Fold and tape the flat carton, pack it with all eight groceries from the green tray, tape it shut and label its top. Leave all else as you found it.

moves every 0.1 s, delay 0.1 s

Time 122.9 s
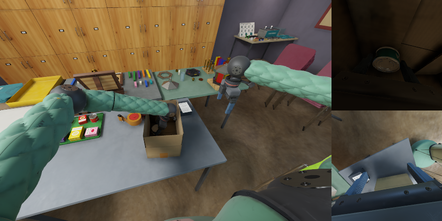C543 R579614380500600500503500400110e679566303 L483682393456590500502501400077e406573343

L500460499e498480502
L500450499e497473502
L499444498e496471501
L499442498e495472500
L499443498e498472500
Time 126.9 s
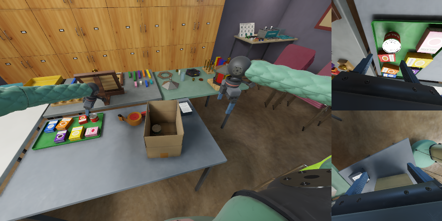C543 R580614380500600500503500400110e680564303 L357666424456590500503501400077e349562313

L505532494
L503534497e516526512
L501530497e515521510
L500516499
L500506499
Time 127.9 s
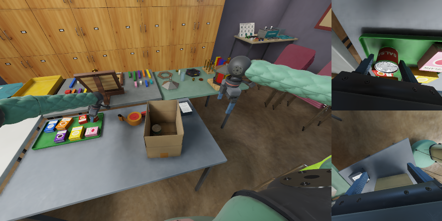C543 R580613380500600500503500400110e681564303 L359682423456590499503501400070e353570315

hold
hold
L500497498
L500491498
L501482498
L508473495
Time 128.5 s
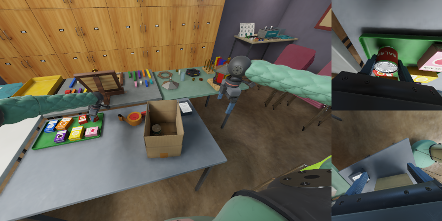C543 R580613380500600500503500400110e681564303 L359680422456590499503501400056e352568314

L517466490
L528466485e499482501
L537469481e501482502
L542473480e503486503
L545473479e505487505
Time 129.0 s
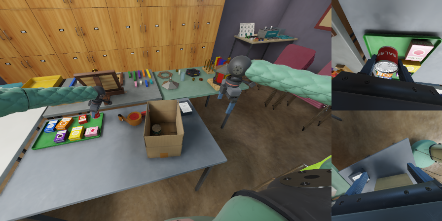C543 R580613380500600500503500400110e681564303 L372664416456590500502501400056e348557312

L546474478e506489506
L546474478e508488507
L545475478e510489509
L547473478e511490510
Re496514505 L547473478e513490510
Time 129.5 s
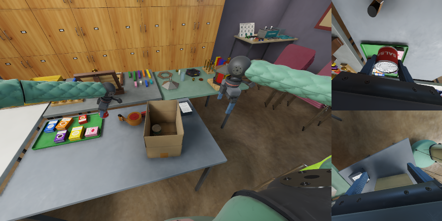C543 R580614380500600500503500400110e680564303 L396651405456590500502501400056e349549313

L546474477e514491512
L544475478e516492513
L545473479e516491513
L546474478e518491514
L545473478e520489515
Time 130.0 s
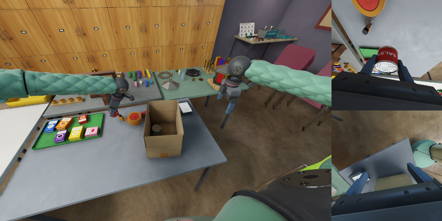C543 R580613380500600500503500400110e680566303 L421637393456590500502501400056e355541318

L545474478e522491516
L545474479e521491515
L545475479e523493516
L544475478e526492517
L547479477e528493518
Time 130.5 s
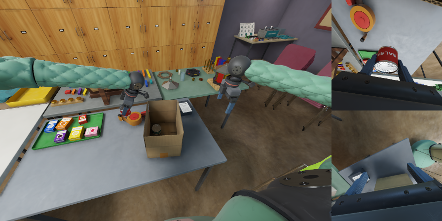C543 R580613380500600500503500400110e680566303 L446624382456590500502501400056e365535324

L547483477e531496519
L549489477e533499520
L548494477e534503520
L547496477e536505520
L543497479e535506518
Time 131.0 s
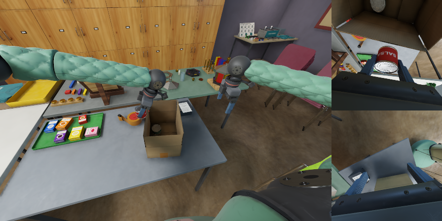C543 R580613380500600500503500400110e679566303 L472618370456590499503501400056e382533334

L531498484e526505513
L521498488e521505510
L509497494
hold
L499499499
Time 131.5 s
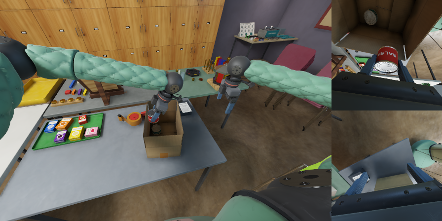C543 R579614380500600500503500400110e679567304 L484618364456590499503501400056e389534337

hold
hold
hold
L499508498
L499519498
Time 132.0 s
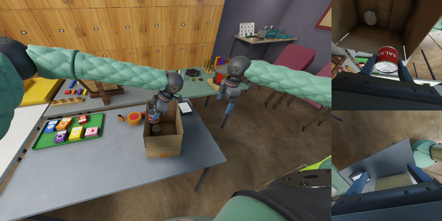C543 R579614380500600500503500400110e679566303 L484618364456590499503501400056e389535337

L499533499
L499543500e510529507
L499551499e511531507
L500551499
L501549499
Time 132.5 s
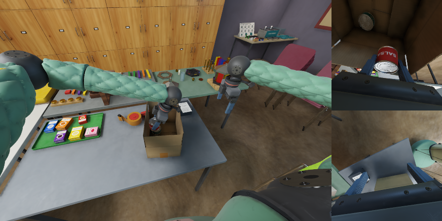C543 R579613380500600500503500400110e679566303 L484640364456590499503500400056e392548340

L500551498
L499550499e512533504
Re498506503 L499549499e512532503
L500545499e512532502
L500540499e511529501
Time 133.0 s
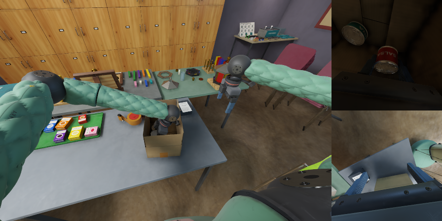C543 R579613380500600500503500400110e679566303 L484668364456590499503500400056e397565341

L500529499e510522501
L500518499
L500509499
L499505499
hold
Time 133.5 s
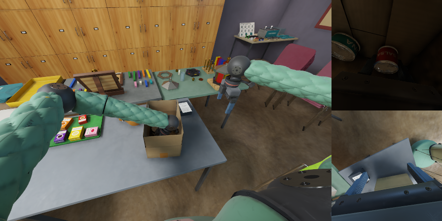C543 R579613380500600500503500400110e679566303 L484681364456590499503500400056e399572341

hold
hold
hold
L500499499501499500529
hold
hold
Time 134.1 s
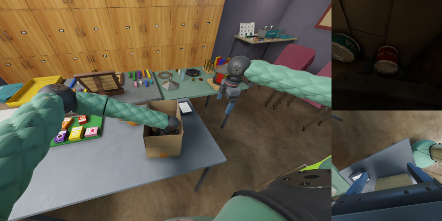C543 R579613380500600500503500400110e679566304 L484681364456590499503501400078e399572341

hold
hold
hold
L499494499
L499487499
L499475498
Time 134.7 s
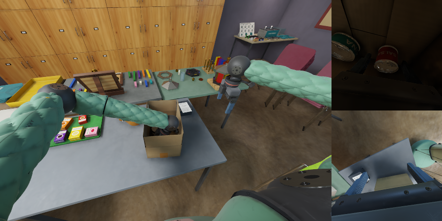C543 R579613380500600500503500400110e679566303 L484679365456590500503501400085e398571341

L500463498
L499452498e496473501
L499447498e494470500
L499444498e495468500
L500445498499500500500e497471499
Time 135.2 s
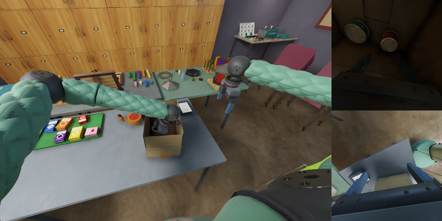C543 R579613380500600500503500400110e679566303 L484654364456590500503501400085e394555341

L499445499e496471498
L499443499e495471497
L496448499500501499500e493472495
L490454499499502499500e489476493
L479464501498505499500e482482490
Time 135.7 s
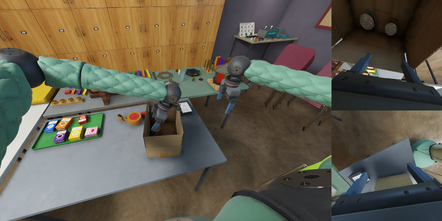C543 R579613380500600500503500400110e679566304 L482626364457590500502500400085e388538337

L467477503496508497500e471489485
L456489505495510496500
L450496507495512496500
L448504507495513496500
L450510506495513495500
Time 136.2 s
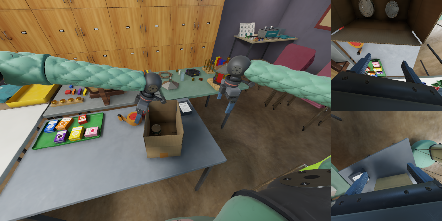C543 R579613380500600500503500400110e680566304 L460621368463593500482492402085e366536325

L450515506496513495500e463510474
L451517506496513496500
L450517506496513496500
L450518506496513496500
L450518506497513495500
